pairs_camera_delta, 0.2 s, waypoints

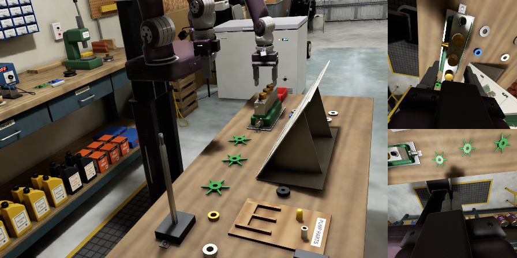R 49 -188 1165, 11 91 41, -38 42 -83, 5. L 292 -189 1388, 11 91 40, 91 7 -42, 62. Base. Camera 1385, -11 -91 -40

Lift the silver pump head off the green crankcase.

R: position x=+0 y=+0 z=+0 rotation rx=+0.1 ry=-0.7 rz=-0.4 grip=-5 | L: position x=+2 y=-2 z=+3 rotation rx=+0.4 ry=+1.6 rz=+0.6 | base forward=+0 left=+0 turn_left=+0.0
